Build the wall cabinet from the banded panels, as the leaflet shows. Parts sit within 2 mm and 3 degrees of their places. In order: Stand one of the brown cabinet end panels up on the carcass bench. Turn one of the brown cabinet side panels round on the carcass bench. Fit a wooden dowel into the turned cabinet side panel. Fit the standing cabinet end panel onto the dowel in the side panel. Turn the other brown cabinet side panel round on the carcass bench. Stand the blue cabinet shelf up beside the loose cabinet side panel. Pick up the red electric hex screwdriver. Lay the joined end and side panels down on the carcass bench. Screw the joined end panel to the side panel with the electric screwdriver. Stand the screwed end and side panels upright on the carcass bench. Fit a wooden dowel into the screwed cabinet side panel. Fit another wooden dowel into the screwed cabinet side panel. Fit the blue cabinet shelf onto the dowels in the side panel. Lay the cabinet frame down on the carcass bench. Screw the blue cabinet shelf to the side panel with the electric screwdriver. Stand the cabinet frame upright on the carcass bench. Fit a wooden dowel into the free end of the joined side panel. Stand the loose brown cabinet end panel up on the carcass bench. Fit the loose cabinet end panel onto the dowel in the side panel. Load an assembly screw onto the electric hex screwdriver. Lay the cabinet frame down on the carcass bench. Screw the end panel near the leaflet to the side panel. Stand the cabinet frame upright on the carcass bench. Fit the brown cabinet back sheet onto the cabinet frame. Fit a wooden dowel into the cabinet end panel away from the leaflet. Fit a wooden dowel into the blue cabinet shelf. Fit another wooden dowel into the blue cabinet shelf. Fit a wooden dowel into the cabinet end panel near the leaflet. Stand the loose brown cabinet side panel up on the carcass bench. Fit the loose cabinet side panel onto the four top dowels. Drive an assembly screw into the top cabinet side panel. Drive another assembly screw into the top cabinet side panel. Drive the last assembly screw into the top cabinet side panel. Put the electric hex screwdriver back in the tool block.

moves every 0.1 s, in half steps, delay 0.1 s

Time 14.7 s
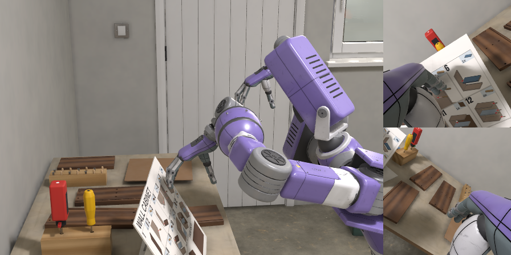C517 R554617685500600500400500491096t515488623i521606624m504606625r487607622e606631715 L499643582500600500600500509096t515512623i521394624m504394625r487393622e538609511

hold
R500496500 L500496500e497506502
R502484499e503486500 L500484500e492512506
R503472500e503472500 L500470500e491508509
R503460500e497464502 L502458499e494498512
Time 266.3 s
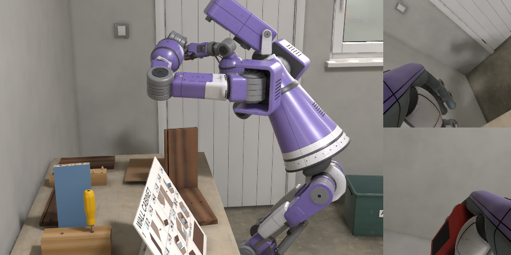C517 R496602854466534588406483470035t503522622i521569625m505575626r486565622e561655826 L468619778470595493523500403014t515468624i524439625m506438625r490460566e472597689

hold
L498502496
L488512485500500498500
L473522471502498496500
L457536453503496494500
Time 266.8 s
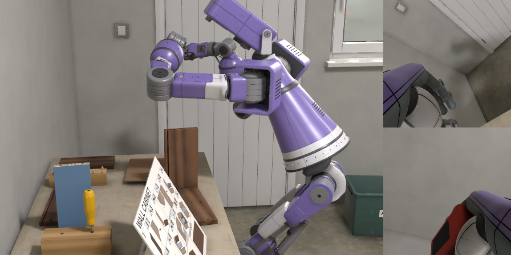C517 R497602855466534588406483470035t503522622i521569625m505575626r486565622e561655826 L467620777470595493523499403014t515468624i524439625m506438625r490460566e472598687

L446546440503496492500
L441554433505496491500
L438556429505496491500
L438556429505496491500
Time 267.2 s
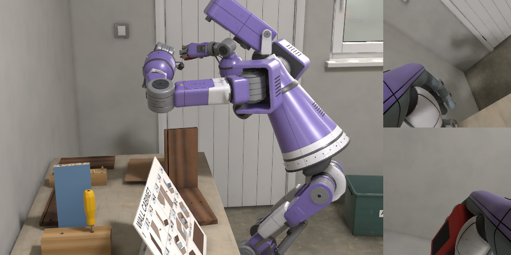C517 R496602854466534588406483470035t503522622i521569625m505575626r486565622e561655826 L456629765476597494526501403014t515468624i524439625m506438625r490460566e474606673

L438556429503496490500e523520436
L437554431503496490500
L437554431505496491500
L439554433505496491500
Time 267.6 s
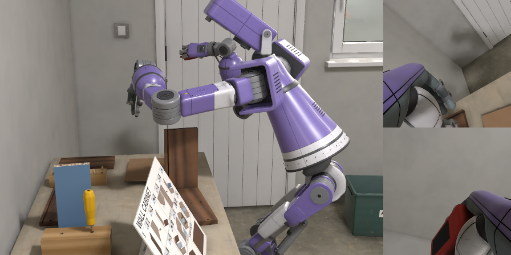C517 R496602854466534588406483470035t503522622i521569625m505575626r486565622e561655826 L442642749484599497528502404014t515468624i524439625m506438625r490460566e479612659

L438556429503496490500
L438556429503496492500
L437554431503496492500
L439554433505496491500
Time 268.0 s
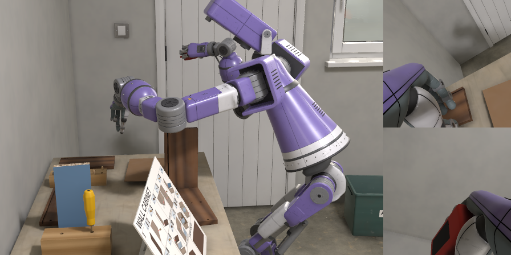C517 R496602854466534588406483470035t503522622i521569625m505575626r486565622e561655826 L429654734491600500531503405014t515468624i524439625m506438625r490460566e483616652

L439556433505496492500
L450562444503496494500e499514510
L462566458501498494500
L479556475
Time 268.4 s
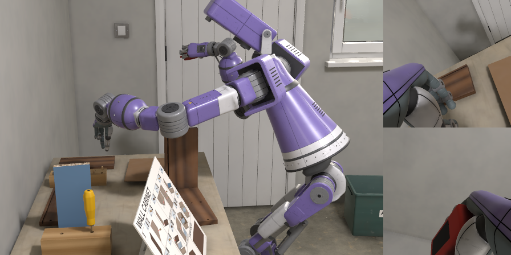C517 R496602854466534588406483470035t503522622i521569625m505575626r486565622e561655826 L416667720498600503534504406014t515468624i524439625m506438625r490460566e484620653

L493544491
L500524498
hold
hold
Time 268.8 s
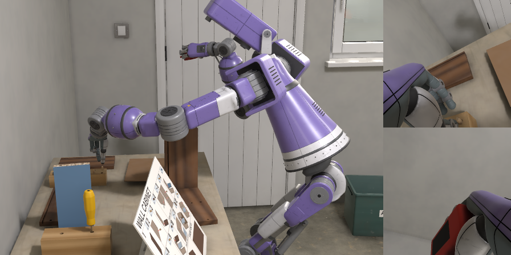C517 R496602854466534588406483470035t503522622i521569625m505575626r486565622e561655826 L413677716499600503534503406014t515468624i524439625m506438625r490460566e483623656

hold
L500510502500498500500
L498522504
L500526502
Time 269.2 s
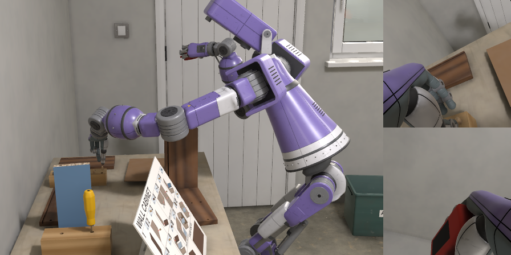C517 R496602854466534588406483470035t503522622i521569625m505575626r486565622e561655826 L413677717499600503535503406014t515468624i524439625m506438625r490460566e483624656

L500520500
L500520500
L500516500
L500510500
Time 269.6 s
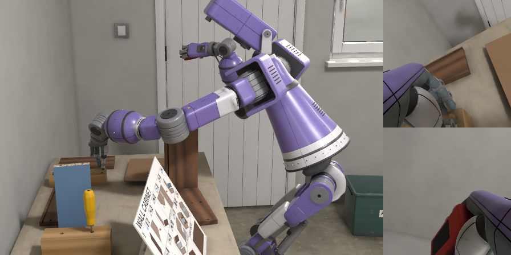C517 R496602854466534588406483470035t503522622i521569625m505575626r486565622e561655826 L413683717499600503535503407014t515468624i524439625m506438625r490460566e483626657

hold
hold
hold
Lt500496500i500504500m500505500
hold
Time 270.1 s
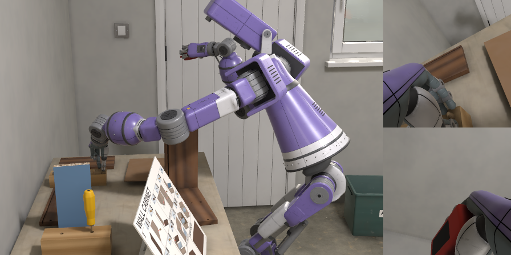C517 R496602854466534588406483470035t503522622i521569625m505575626r486565622e561655826 L413684717499600503535503406014t515468624i524439625m506438625r490460566e484627658

Lt500496500i500504500m500505500
Lt500496500i500504500m500505500
Li500504500m500505500
Lt500497500i500505500m500505499
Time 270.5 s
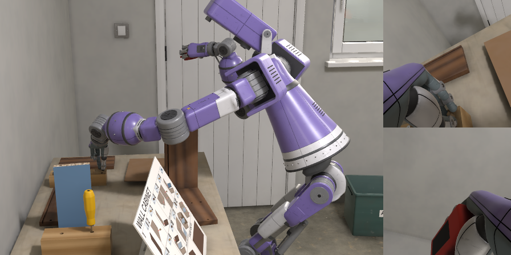C517 R496602854466534588406483470035t503522622i521569625m505575626r486565622e561655826 L413684717499600503535503406003t515463624i524444625m506445626r490460566e484627658

Lt500496500i500505500
Lt500497499i499501499m500501499r500500499
Lm500501499r500500497
Lt501495498i499502499m500503499
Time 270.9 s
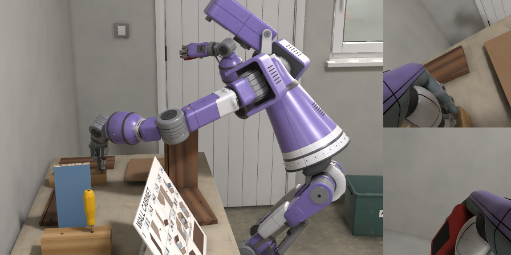C517 R496602854466534588406483470035t503522622i521569625m505575626r486565622e561655826 L413684717499600503535503406000t515461624i524447625m506448625r490460566e484627658

Lr500500497
Lt500496499r500499498
hold
hold
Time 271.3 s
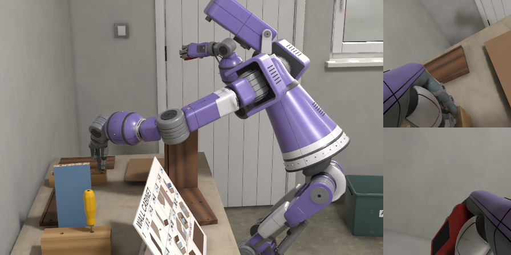C517 R496602854466534588406483470035t503522622i521569625m505575626r486565622e561655826 L413684717499600503535503407000t515460624i524446626m506450625r490459562e484627658

L500492500
L500486500
L500484500
L500484500
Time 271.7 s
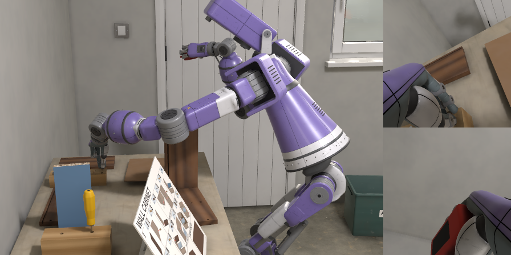C517 R496602854466534588406483470035t503522622i521569625m505575626r486565622e561655826 L413682717499600503535503407000t515460624i524446626m506450625r490459562e483626657

L500482500
L500484498
L500492498
hold
